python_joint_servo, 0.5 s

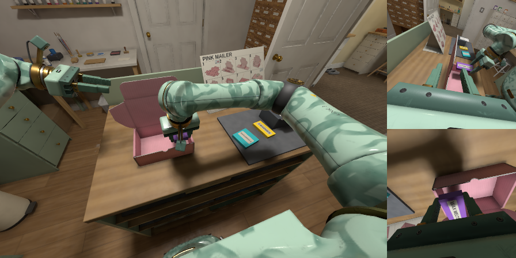R joints 89 27 -83 116 108 -119 127, 456 -74 981, 28 -1 -96, 0 100 -1, 54. L joints 83 34 -54 63 156 -91 143, 609 126 1138, 1 -94 -34, -100 -2 3, 44. Torso joints 313. Base. Head -18 47. Camera 152 -25 1349, 65 -21 -73, -31 -95 0
right.servo_j([1.558, 0.468, -1.441, 2.020, 1.890, -2.073, 2.209])
right.gripper.move(0.054)
left.servo_j([1.442, 0.596, -0.950, 1.101, 2.730, -1.590, 2.497])
left.gripper.move(0.044)
torso.move(0.313)
base.move(0.000, 0.000, 0.000)
head.move(-0.315, 0.820)

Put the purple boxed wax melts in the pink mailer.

right.servo_j([1.426, 0.136, -1.466, 1.636, 1.649, -1.975, 2.073])
right.gripper.move(0.050)
left.servo_j([1.444, 0.597, -0.950, 1.104, 2.729, -1.588, 2.499])
